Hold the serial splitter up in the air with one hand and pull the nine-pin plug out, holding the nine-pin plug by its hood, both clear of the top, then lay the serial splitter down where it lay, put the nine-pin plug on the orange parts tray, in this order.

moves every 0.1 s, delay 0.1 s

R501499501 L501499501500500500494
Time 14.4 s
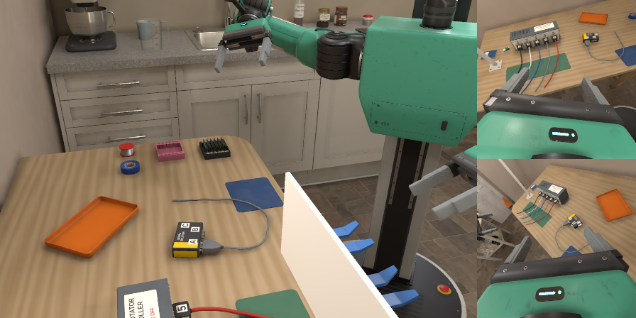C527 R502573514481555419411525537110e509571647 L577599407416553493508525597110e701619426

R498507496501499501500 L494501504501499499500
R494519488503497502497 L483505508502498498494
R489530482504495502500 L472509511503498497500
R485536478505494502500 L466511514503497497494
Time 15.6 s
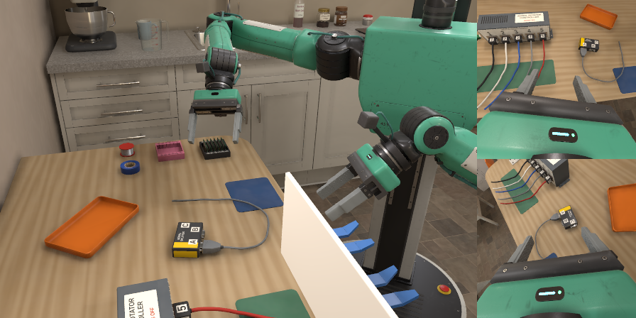C527 R485614489493568427402509519100e487572623 L538612423425566492497510599073e664618426

R486539476505494503500 L463511517504496497500
R485539477505494503496 L463511516504496496494
R486537477505494503500 L464510516503497496500
R487536478505494503500 L466510516503497497494e462496517
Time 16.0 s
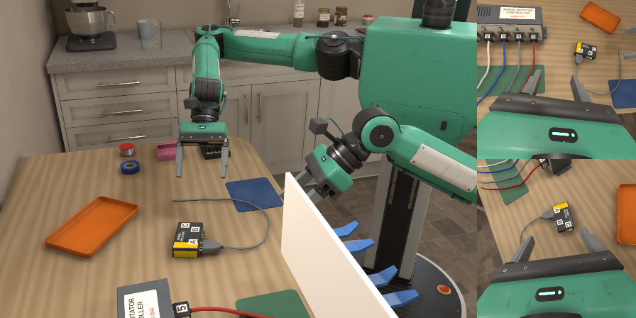C527 R478631479497574433401504510096e479579609 L521618430430571492492504600061e647616430

R488531481505495503500 L472508513503497497500e468497517
R491524485504496503500 L479506511503497498500
R496514491502497502500 L488502507501498499500
L496500503
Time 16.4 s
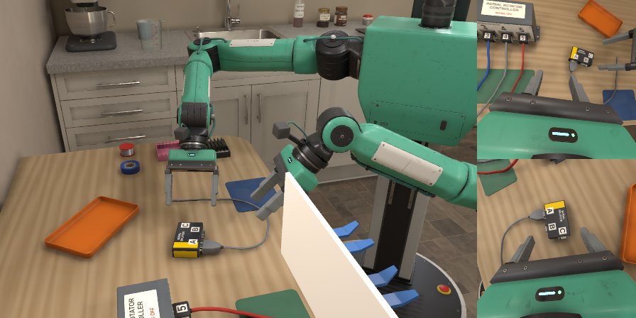C527 R473645470499578438400500502096e475587596 L509622435434574492488500599055e633614437

hold
hold
hold
hold
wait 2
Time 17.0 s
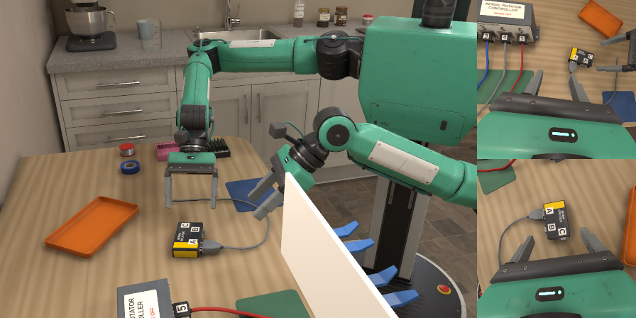C527 R473645470499578438400500502096e475588596 L508622435434574492488500599055e632613437

R502497501 L503498501
hold
L502498501
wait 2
R501509496500500500496
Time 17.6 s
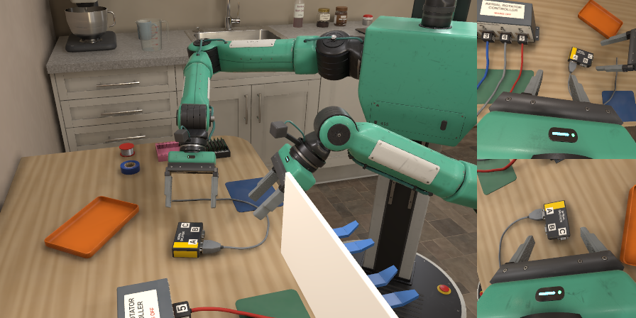C527 R473644471499578438400500502096e475587596 L509621435434574492488500599055e632613437

R502520492500500500494
R502525489e497510485
R502523489e497508484
R501518491
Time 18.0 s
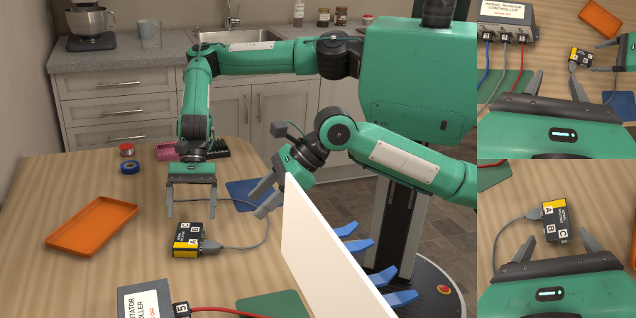C527 R473653467499578438400500502090e474591590 L509621435434574492488500599055e632614437

R501513494
R502506498
R502501500500500500497
R501499501
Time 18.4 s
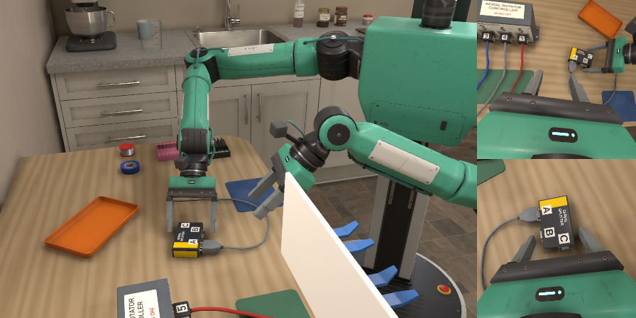C527 R473658464499578438400500502090e474593588 L509621435434574492488500599055e632614437

hold
hold
hold
R501499500500500501460
R501499500500500501460
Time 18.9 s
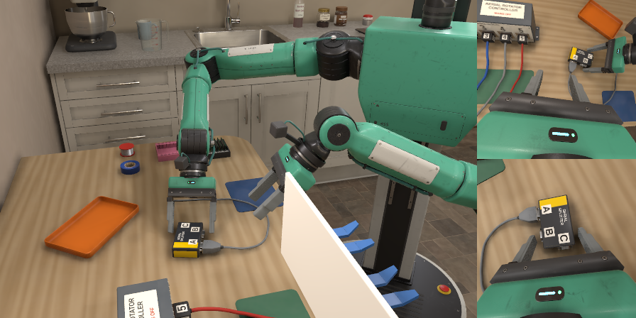C527 R473658464499578438400500502087e474593588 L509621435434574492488500599055e632614437

R502499500500500500460
R502499501500500500490
R502492500500500500490
R504479497500500500490
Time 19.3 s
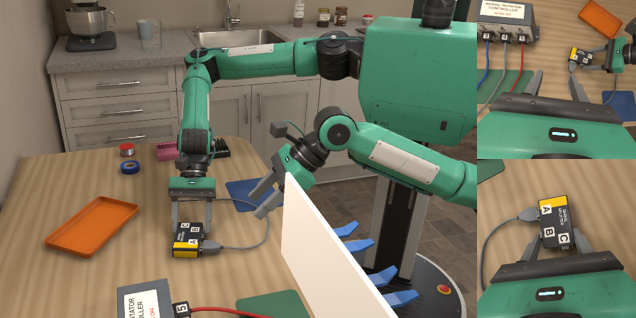C527 R473658464499578438400500502066e474593588 L509621435434574492488500599055e632614437

R510468490500498500500
R519463479499496500500
R526463471499494500500
R529465467500493500500
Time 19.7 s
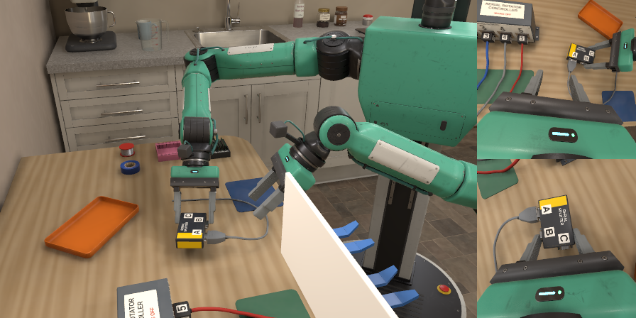C527 R479645458501578438400500498066e473592582 L509621435434574492488500599055e632614437

R528470470500493500500
R523475476499495500500
R515483485499497500500
R507491493
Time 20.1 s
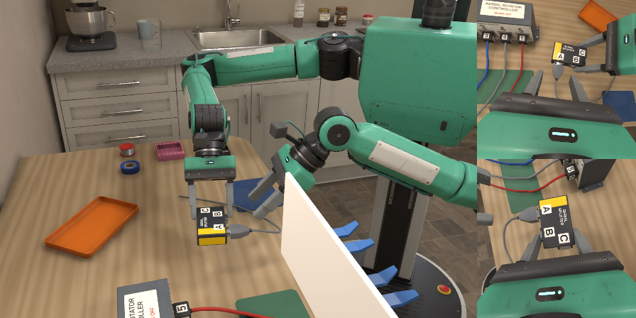C527 R489634446507578438401500489066e472594571 L509621435434574492488500599055e632614437

hold
hold
L495509500500501500497
L489518499501501501494
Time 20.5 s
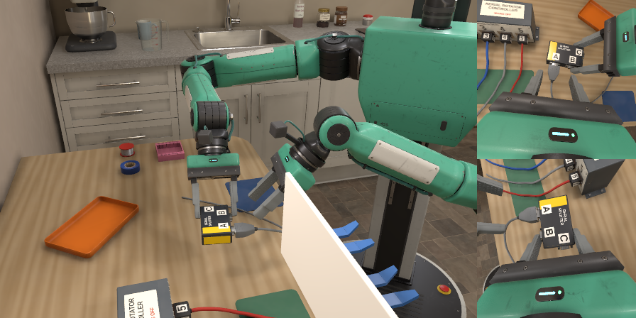C527 R489633445507578438401500488066e472594570 L509621435434574492488500599055e632614437

L486522500501501501500
L487521499500501500497
R502498501 L489518500
L492513500
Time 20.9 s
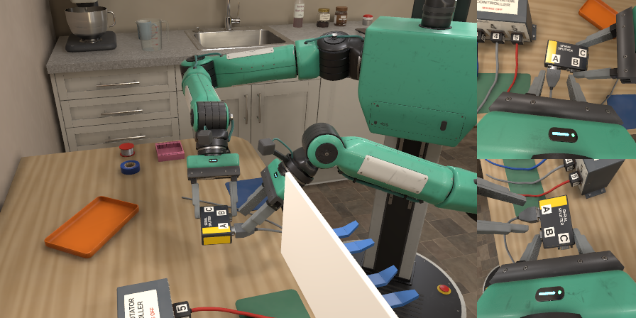C527 R489633445507578438401500488066e472594570 L503630434433574494490499599046e629616441

L497506500
hold
hold
hold
